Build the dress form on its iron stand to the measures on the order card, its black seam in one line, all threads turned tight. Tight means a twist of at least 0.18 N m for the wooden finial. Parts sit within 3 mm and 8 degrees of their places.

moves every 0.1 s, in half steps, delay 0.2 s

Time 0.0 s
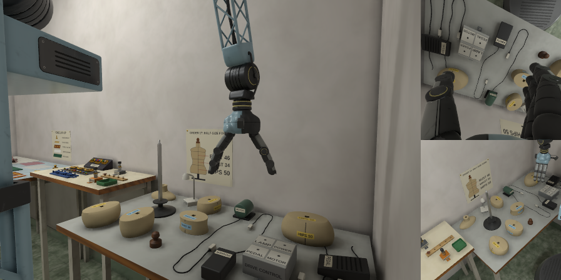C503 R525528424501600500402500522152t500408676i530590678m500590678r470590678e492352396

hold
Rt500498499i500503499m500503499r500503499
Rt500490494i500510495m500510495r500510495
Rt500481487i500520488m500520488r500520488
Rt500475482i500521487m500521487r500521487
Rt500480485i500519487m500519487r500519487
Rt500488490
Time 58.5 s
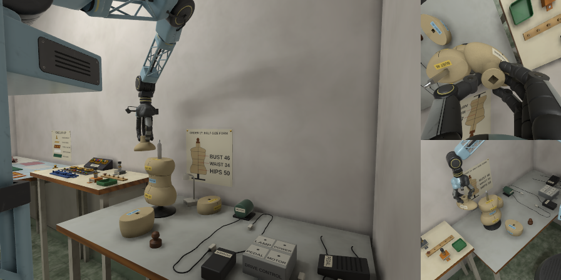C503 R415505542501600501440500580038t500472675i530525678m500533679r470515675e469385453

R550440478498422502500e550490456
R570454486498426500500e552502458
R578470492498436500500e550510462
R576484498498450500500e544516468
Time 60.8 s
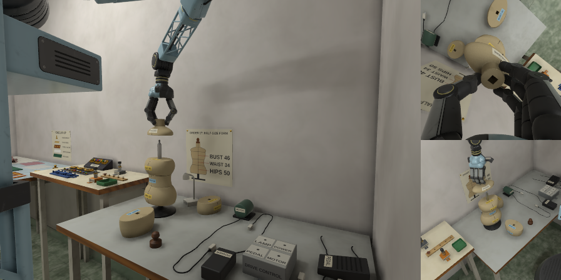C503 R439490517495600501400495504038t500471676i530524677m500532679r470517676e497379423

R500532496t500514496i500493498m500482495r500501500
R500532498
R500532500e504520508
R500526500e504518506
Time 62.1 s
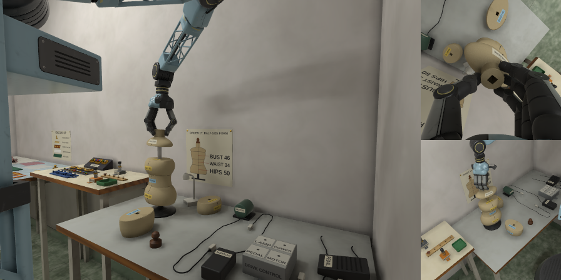C503 R440502515494600500400494504038t500471676i530524677m500532678r470518676e498386425

R500554498t500515496m500481495r500499500e506536512
R500546500t500518494i500491497m500480494r500498499
R498534500t500520493i500490497m500478493r500497499
R498522498t500521493i500489497r500497499
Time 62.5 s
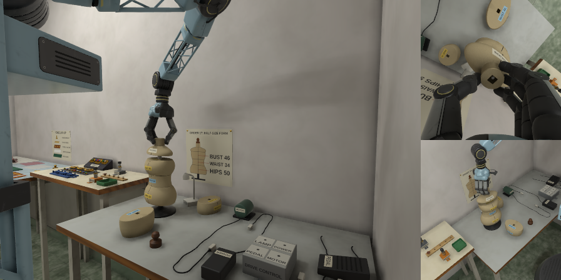C503 R440514516494600500400494504038t500471676i530524677m500532678r470517675e499393429

R500510498t500519494i500490497m500479494r500499500
hold
Rt500517495i500491497r500501500
Rt500519494i500490497m500478493r500499500
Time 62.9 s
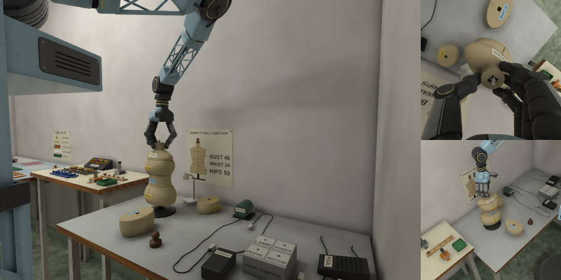C503 R440517515495600500400495504038t500471675i530524677m500532678r470515675e498394430

Rt500520493i500489496m500477493
hold
Rt500515495i500492497m500483495
Rt500505499i500497499m500494499
Rt500499500i500501500m500501500r500501500
Rr500502500
Rt500499500
Rt500499500i500501500m500500499r500502500
Rt500497500i500503500m500502500r500504500
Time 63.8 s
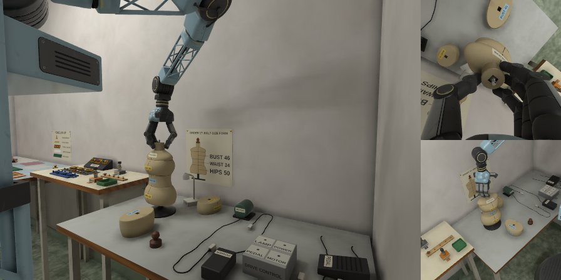C503 R440517515494600500400494504041t500470676i530526678m500535679r470516675e498394430

Rt500492500i500509500m500506500r500511502
Rt500489500i500512500m500509500r500518503
Rt500492500i500509500m500506499r500517502
Rt500496500m500502499r500511501
Rm500498500r500506501
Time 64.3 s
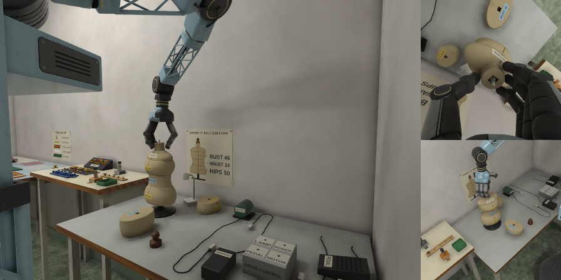C503 R440517515494600500400494504053t500463676i530534678m500540679r470527677e498394429

Rt500498500i500502500m500499500r500504500
R498494492500498500500t500494500i500505500m500503500r500507500
R498486482500496500500t500491500i500508500m500508500r500509500
R498474464500494500500i500507500m500506500
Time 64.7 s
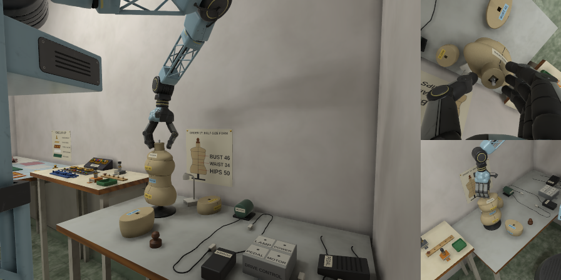C503 R440517515494600500400494504059t500459676i530539678m500541678r470539678e499394429

R500466448500490500500i500505500e516468460
R502466426500486500500r500502500e522464446
R504478410500482500500t500502500i500498500m500498500r500498500e526468438
R506504406500480500500i500498500m500499500r500499500e528484442
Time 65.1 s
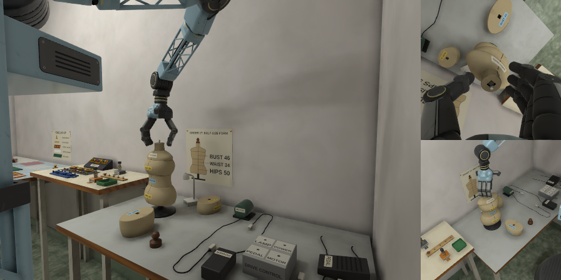C503 R439512508494600500400494499073t500451676i530546678m500547678r470546678e500389424

R508532410498480500500t500509499i500495500m500496500r500495500e526500454
R512558420498480500500t500501500i500499500m500499500r500499500e524516468
R514574430498482500500m500499500e524530480
R514580434500484500500e524538484
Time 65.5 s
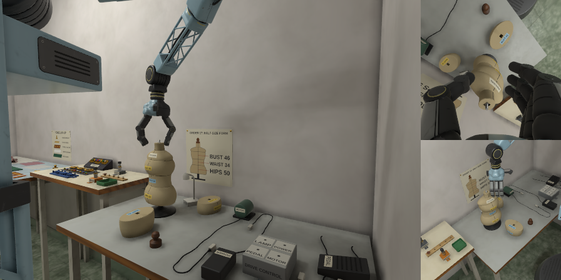C503 R440513489495600500401495485069t500454676i530545678m500546678r470545678e506385412

R512582434500484500500e522540486
R512582434500484500500e520542488
R514582436500484500500e520546488
R514580436500484500500e520548488
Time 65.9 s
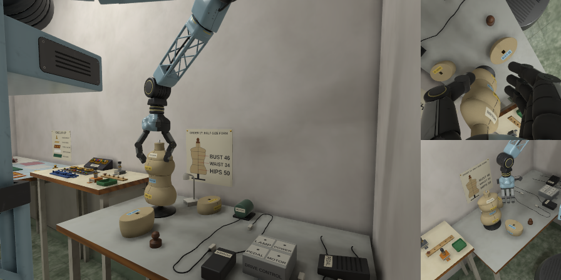C503 R443530474495600499404495473068t500454676i530544678m500545678r470544678e511392408

R514580436500484498500e520552488
R512580436500484498500e520554486
R512582436500484500500e518558484
R514580436500484500500e518556482
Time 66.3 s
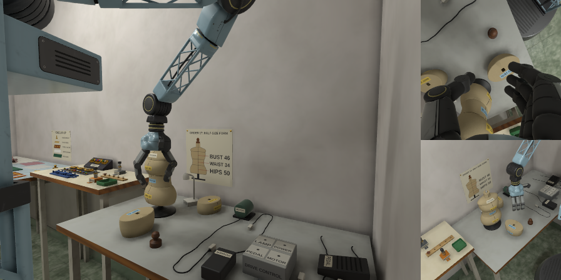C503 R446547461496600498408495461068t500454676i530545678m500545678r470544678e515402405

R514578438500486500500e518560478
R512568446500488498500e514554482
R508556456500490498500e512544484
R506538468500492500500
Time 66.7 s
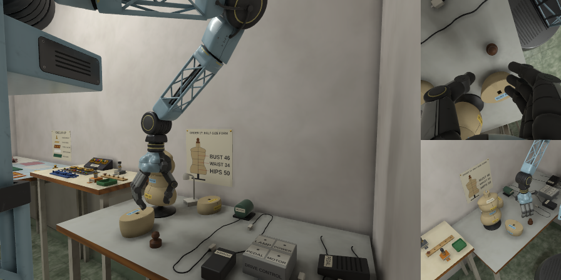C503 R449565447496600498413495451068t500454676i530545678m500545678r470544678e519415401

R504524480500494500500
hold
R500502500
hold
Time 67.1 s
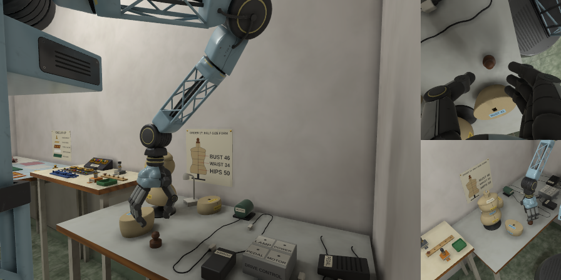C503 R451574439496600498417496445068t500454676i530545678m500545678r470544678e521422398

R500500500
hold
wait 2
R500508500
R502520500
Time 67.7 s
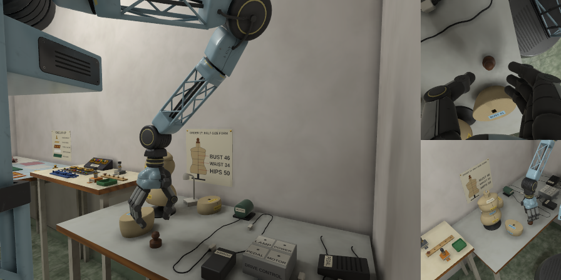C503 R451574439497600498417496445068t500454676i530545678m500545678r470544678e521423399

R502534500
R502546500e502544500
R502554498
R504554498
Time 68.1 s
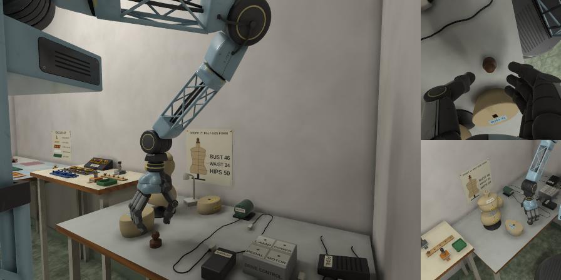C503 R451580439497600498417496445068t500454676i530545678m500545678r470544678e521426400

R502550500e498548500
R500544500
R502532500
R500520500
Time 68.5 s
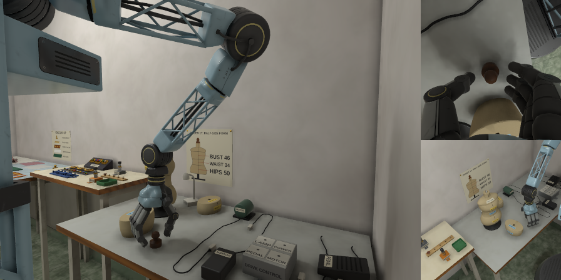C503 R451591439497600497417496445068t500454676i530545678m500545678r470544678e520436400

R500510500
hold
hold
Rt500498501
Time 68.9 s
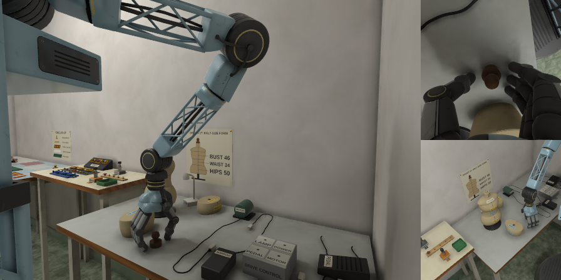C503 R452594439498600498417497445067t500455675i530545678m500545678r470544678e520440400

hold
Rt500497501
Rt500497502
hold
Rt500500501i500498500m500498500r500498500
Rt500504500i500495500m500495500r500495500
Rt500508500i500492500m500492500r500492500
Rt500511500i500490500m500490500r500490500
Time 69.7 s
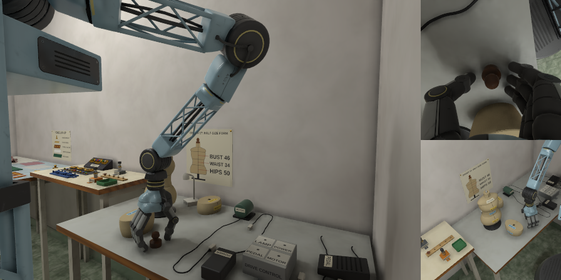C503 R452594439498600499417498445067t500455676i530544678m500545678r470544678e520441400

Rt500512500i500489500m500489500r500489500
Rt500512500i500488500m500488500r500488500
Rt500512500i500488500m500488500r500488500
Rt500512500i500495500m500494500r500495500
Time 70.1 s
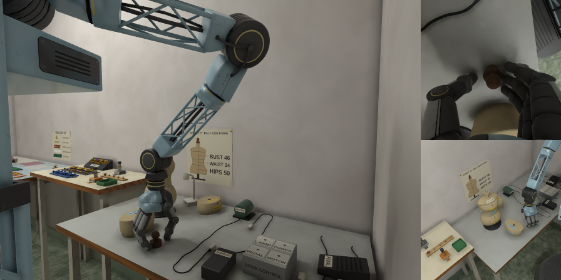C503 R452594440499600499417498445051t500460676i530534678m500534678r470534678e520441400

Rt500512500i500495500m500495500r500495500
Rt500502499i500499500m500498499r500499500
Rt500504498i500498499m500495498r500498499
Rt500508497i500497498m500492497r500497498
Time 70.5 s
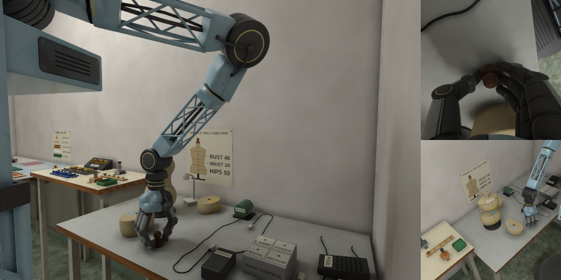C503 R452594440499600499417498445036t500467676i530524678m500526679r470524678e520440400

Rt500510497i500496498m500493498r500496498
R496498498498498504500
R496482498498494504500i500498500r500498500
R496456500498486502500t500506499i500499500r500500501e498452512
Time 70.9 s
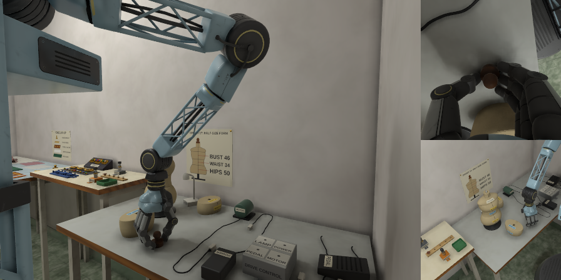C503 R452594440498600499417498445034t500468675i530520676m500525678r470520676e520441400

R492432504500480500500t500504500r500501501
R478416510500478500500i500499500
R466408518498476500500t500505499i500498500m500492498e478410544
R458404526498476500500t500507499r500499500e472410546
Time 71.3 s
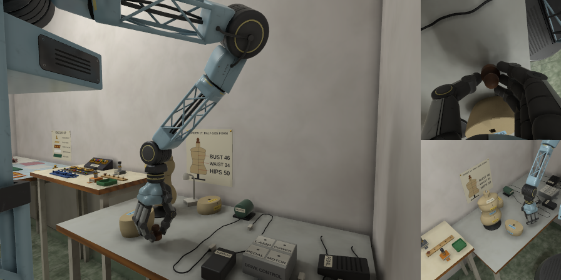C503 R450583440498600498423497436034t500469675i530520677m500526678r470519677e519427404

R454406532500476502500t500508498i500497500m500491498e466410546
R454408538500476500500i500497499r500498500e458408552
R456412544500474500500t500509498i500496499m500489498r500498500e452412550
R460412554500470500500e450410544
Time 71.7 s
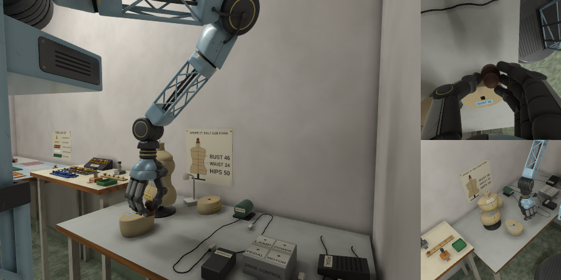C503 R442563446498600498436497423033t500469675i530520677m500526678r470519677e512407414

R464414558498470500500i500496499m500489497e452412536
R468416562498468502500e452420528
R472420568500466502500e456428520
R478422572502466500500e460440514
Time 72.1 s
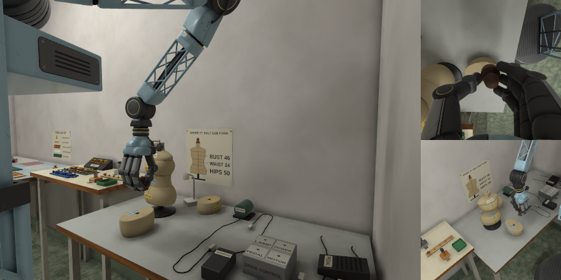C503 R434546456499600497451497413033t500470675i530519677m500526679r470517677e504393421

R480424574500464500500e468454510
R482428578500464500500e476468508
R486430582500464500500e482478508
R490434584502462500500e486488508
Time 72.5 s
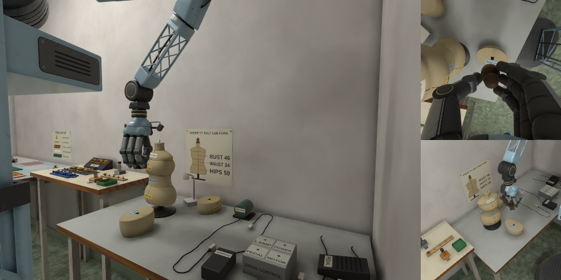C503 R429529471500600497476497403033t500470675i530519677m500526679r470517677e495379425

R492436584502462502500e488494510
R494440584502462500500e488500514
R496444584500464500500e490506518
R496452576500468500500e490510518
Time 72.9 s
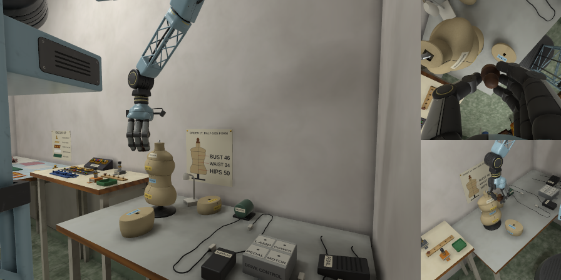C503 R426514489500600497503497400033t500470675i530519677m500526679r470517677e492376426

R498460564502472500500e492508516
R500472544502480500500
R502482528502488500500
R500492514t500507499
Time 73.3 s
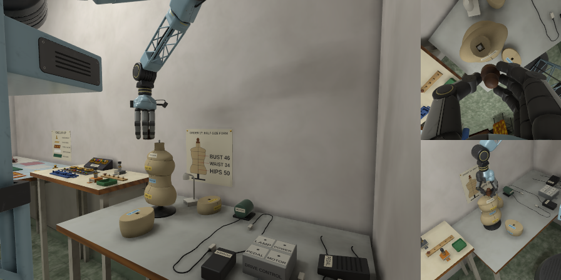C503 R425504505501600497527497404033t500470675i530519677m500526679r470517677e490378430

Rt500505499i500497499m500490497r500501500
Rt500506499
hold
hold
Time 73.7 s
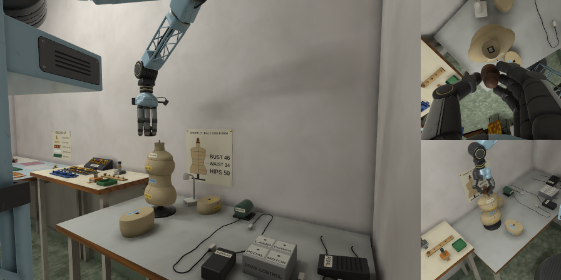C503 R425501509501600498533498405033t500469676i530519677m500525679r470517677e489378431

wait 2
R510500502
R520500508498498498500
R536502514496498496500
R546504518496500496500
